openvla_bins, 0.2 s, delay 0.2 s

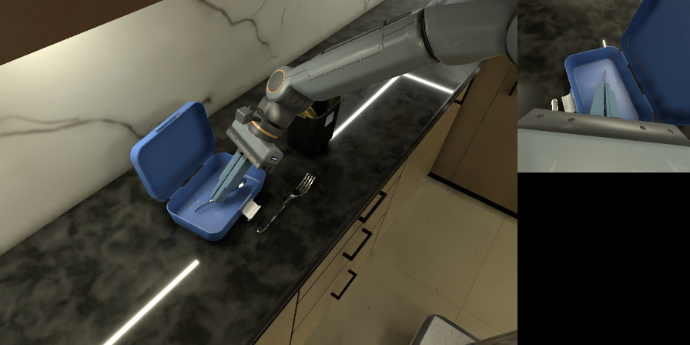R -88 49 844, -55 77 31, -53 -62 59, 2. Camera 1531, 1 -69 -72

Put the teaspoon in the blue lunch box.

128 128 128 128 128 128 52
